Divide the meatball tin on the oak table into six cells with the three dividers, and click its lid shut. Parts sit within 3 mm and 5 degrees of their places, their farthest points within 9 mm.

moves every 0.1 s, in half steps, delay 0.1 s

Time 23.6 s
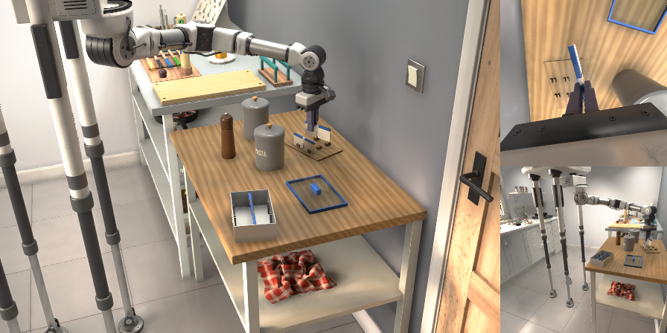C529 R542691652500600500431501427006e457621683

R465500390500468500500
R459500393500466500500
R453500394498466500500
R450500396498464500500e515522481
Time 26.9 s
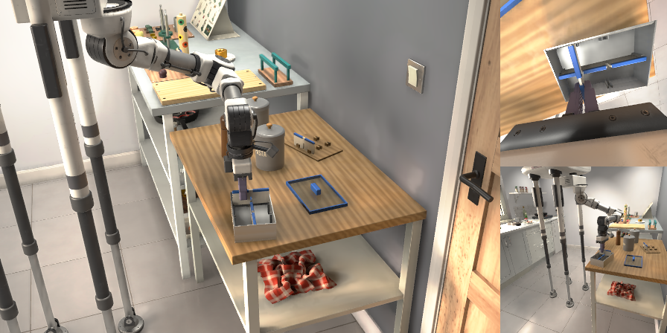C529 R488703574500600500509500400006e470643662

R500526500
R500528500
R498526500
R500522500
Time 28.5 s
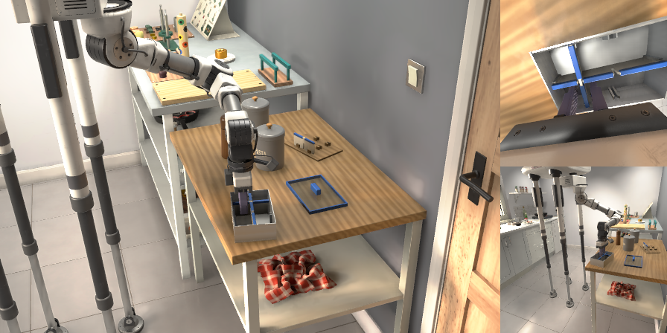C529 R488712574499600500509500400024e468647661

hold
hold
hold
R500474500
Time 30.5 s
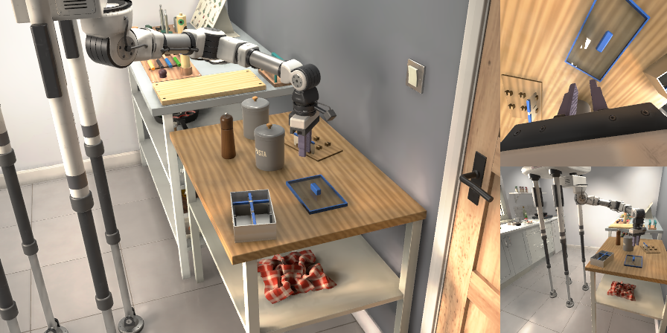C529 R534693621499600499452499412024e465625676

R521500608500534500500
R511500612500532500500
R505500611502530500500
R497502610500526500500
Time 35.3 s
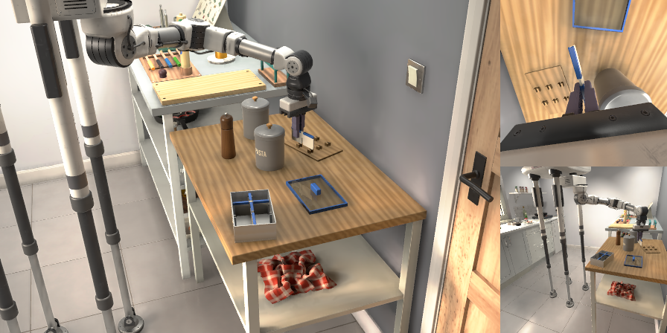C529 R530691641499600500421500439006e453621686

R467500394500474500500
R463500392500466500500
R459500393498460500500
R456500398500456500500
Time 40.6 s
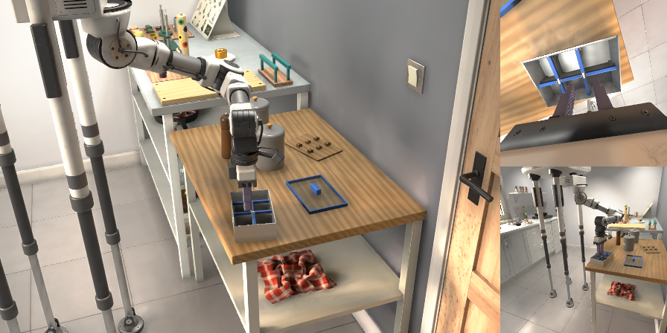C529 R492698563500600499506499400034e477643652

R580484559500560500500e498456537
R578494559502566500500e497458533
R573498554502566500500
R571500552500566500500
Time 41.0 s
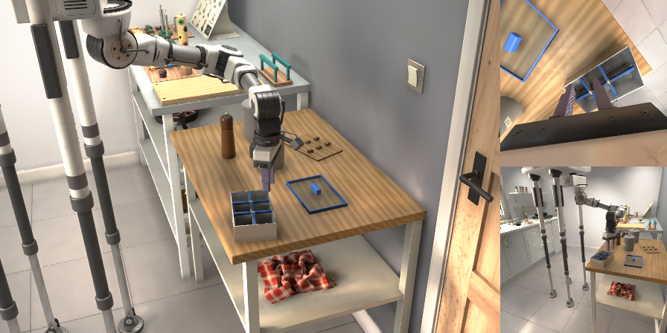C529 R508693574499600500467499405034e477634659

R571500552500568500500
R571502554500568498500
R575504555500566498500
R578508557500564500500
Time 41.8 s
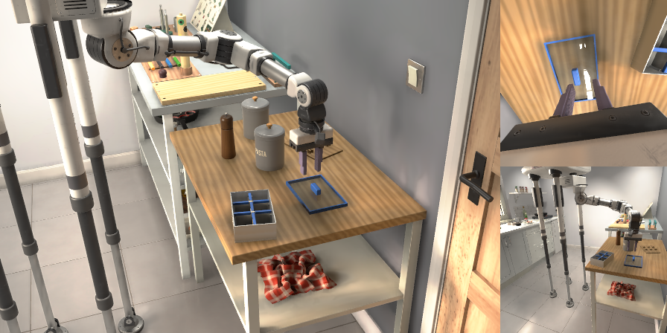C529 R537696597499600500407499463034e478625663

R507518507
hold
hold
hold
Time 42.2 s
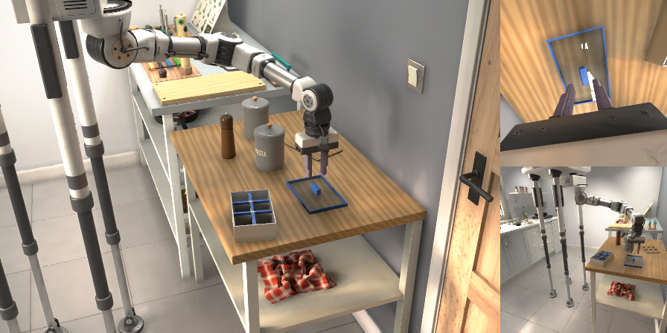C529 R540700599500600500406500467034e478626662

hold
R500514498500500502500
R500528498
R500540498
R500542498
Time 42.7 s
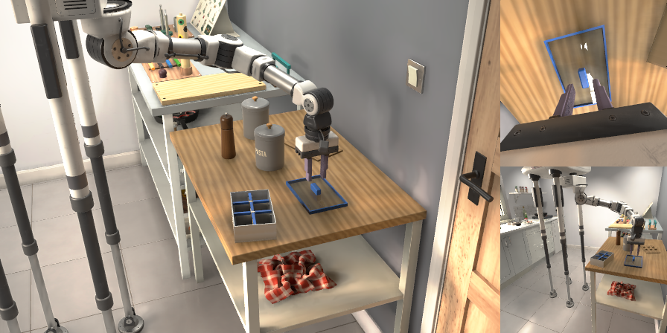C529 R540704599499600500406499467034e478627661

R500540498
R498534500
R500524500
R500516500
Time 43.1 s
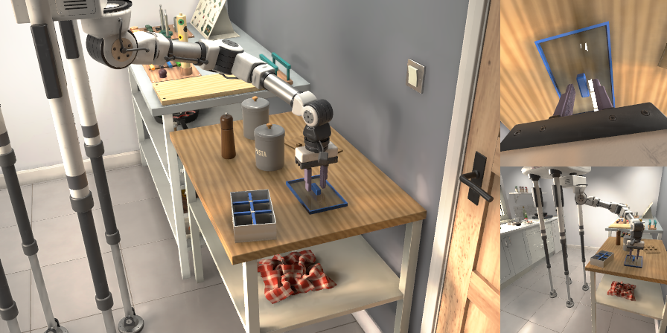C529 R540712599499600500406499467034e478631660

R500508500500502500500
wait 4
R500500500500500500466
hold
hold
hold
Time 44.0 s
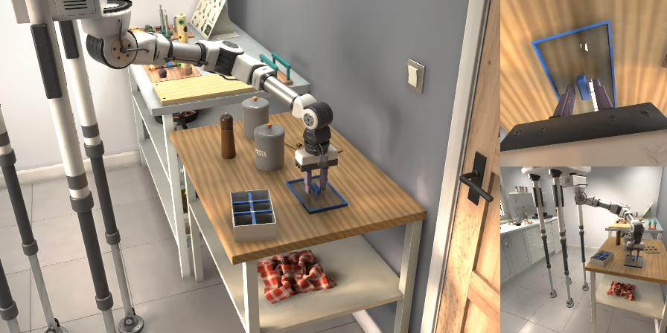C529 R540713599499600500405499468034e478632659

hold
hold
hold
hold
hold
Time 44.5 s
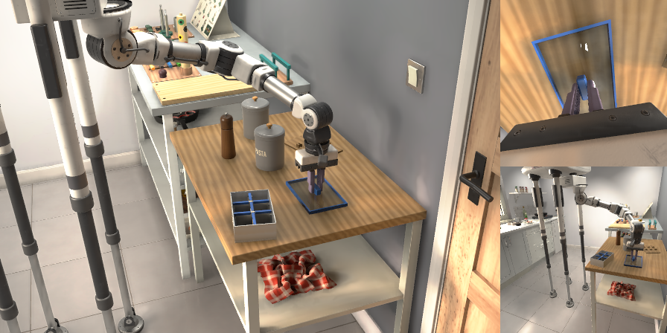C529 R540713599499600500405499468014e478632659

hold
R500476500
R498450498
R493422495
R484414488
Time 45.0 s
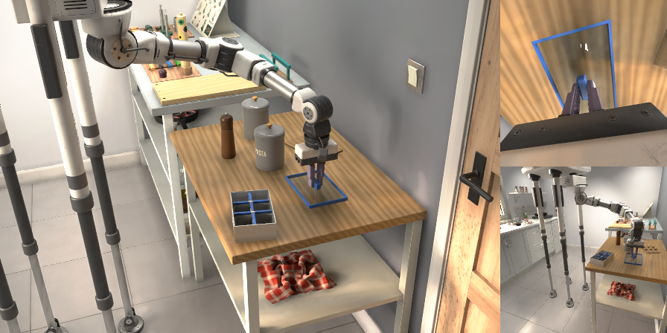C529 R539707598499600500405499468014e478630660

R459428470500504500500e498476512
R434454451500508500500e497488509
R418476442500512500500e500494502
R414488440500514500500e503500495
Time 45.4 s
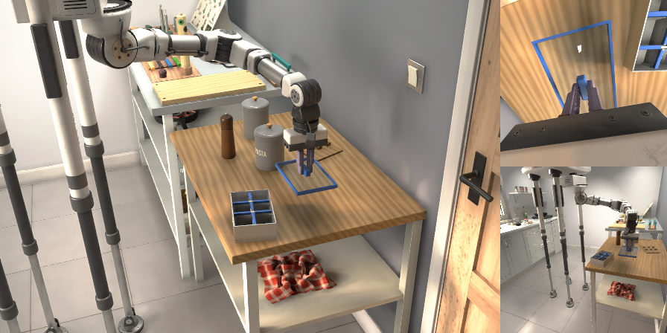C529 R530694591500600500404500472014e477624663

R412496439500514500500
R411500437500516502500
R413502436500516502500
R416504438500514500500
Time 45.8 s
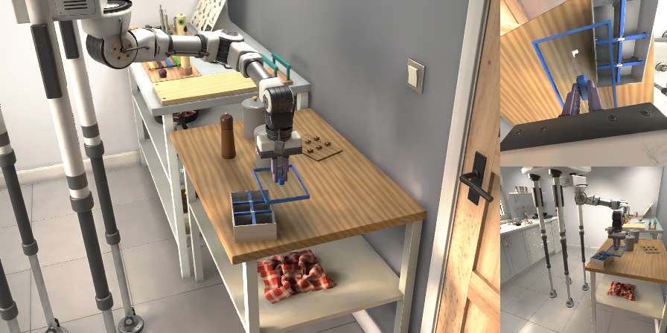C529 R511693578499600501402500482014e479624662

R423506445500510500500
R434510453500508500500e512520472
R454516467
R473518480498502502500
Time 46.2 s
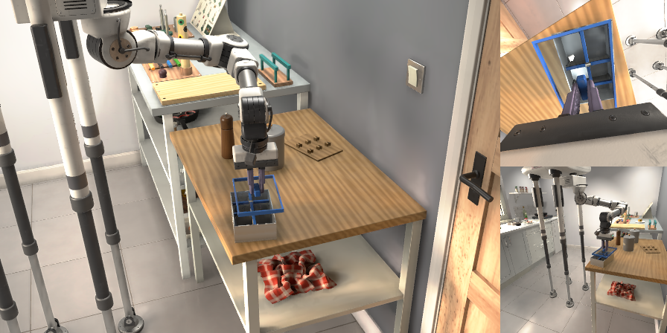C529 R496694567500600501401500490014e482626656

R487512492
R495504497500502500500
hold
hold
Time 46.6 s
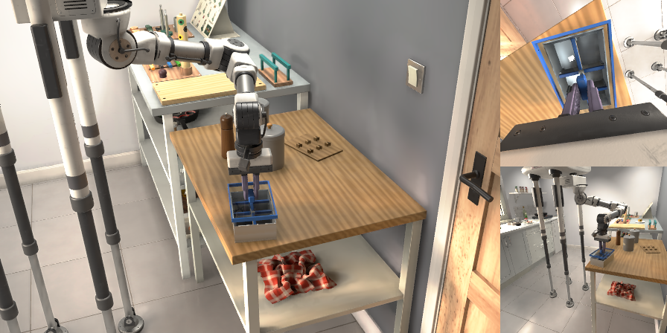C529 R494697565499600500400499491014e482629654

hold
R502504502
R502510500
R502514500500502502500
R500514500
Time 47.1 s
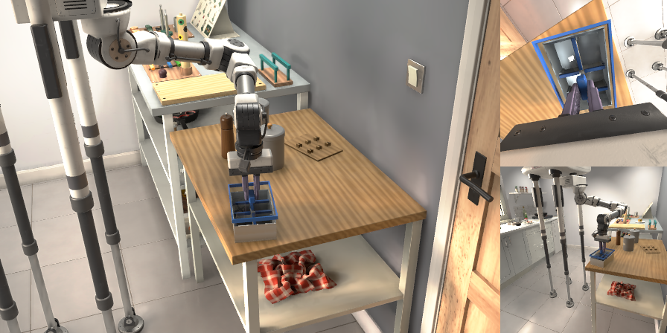C529 R494698565499600501400499491014e482629654

R500514500
R500514500
R500516500
R500518500
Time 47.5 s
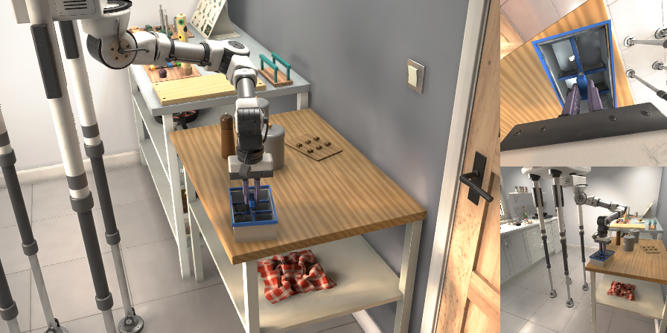C529 R494701565499600501400499491014e482630653

R500518500
R500524500500500500500
R500530500
R500536500
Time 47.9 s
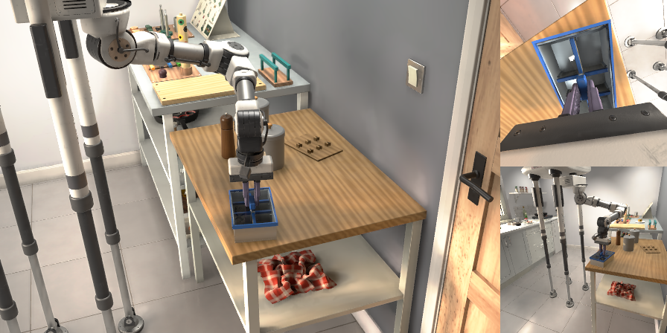C529 R494702565499600500400499491014e482631653

hold
hold
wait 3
R500526500
R500518500
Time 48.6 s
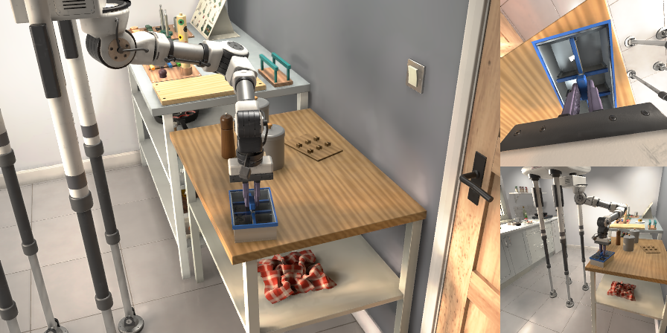C529 R494702565499600500400499491014e482631653

R500508500
R500502500
R500498500
R500494500
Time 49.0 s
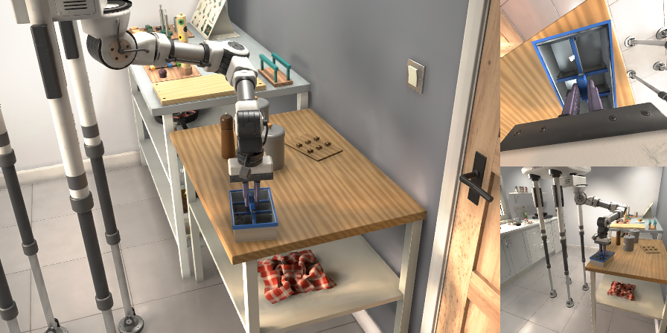C529 R494702565499600500400499491014e482631653

hold
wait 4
R500494500500500500524
hold
hold
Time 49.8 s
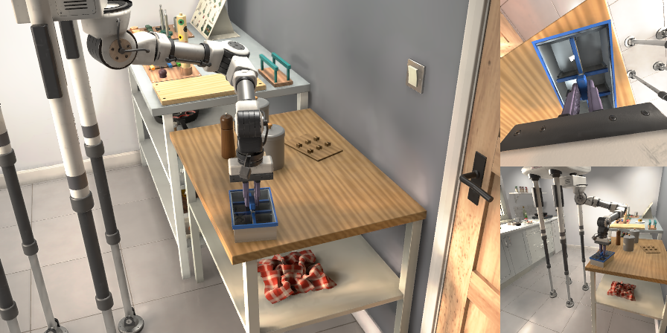C529 R494702565499600500400499491017e482630653

hold
hold
hold
hold
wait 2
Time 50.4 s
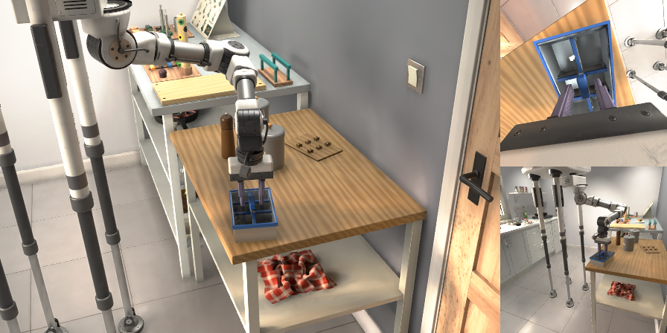C529 R494701565499600500400499491038e482630653

R500480500
R500456500
R500430500e505472505
R500414500e507466503
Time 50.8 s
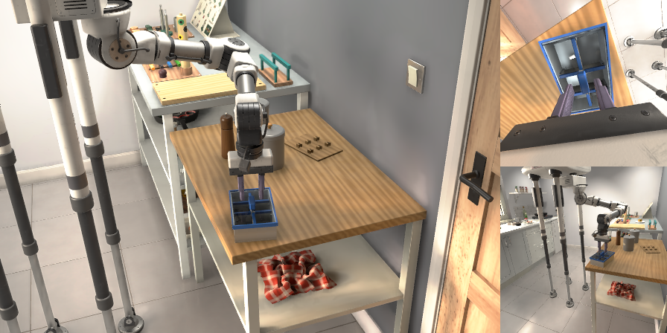C529 R494695565499600500400499491038e483628654

R500412500
R500424500
R498446500
R500468500
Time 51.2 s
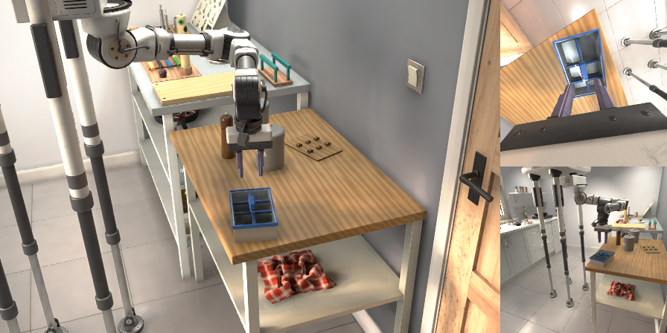C529 R494678565499600500400499491038e484621655

R500486500
hold
hold
R500500500
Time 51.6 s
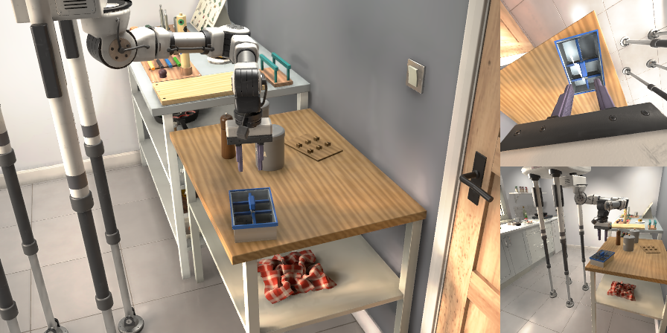C529 R494675565499600500400499491038e484618655

hold
hold
hold
hold
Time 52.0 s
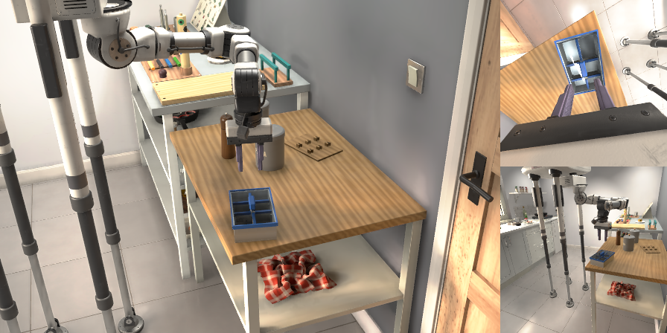C529 R494675565499600500400499491038e484618655

hold
hold
hold
hold
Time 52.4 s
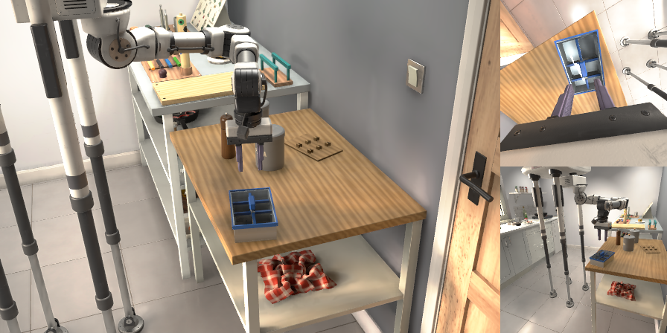C529 R494675565499600500400499491038e484618655

done
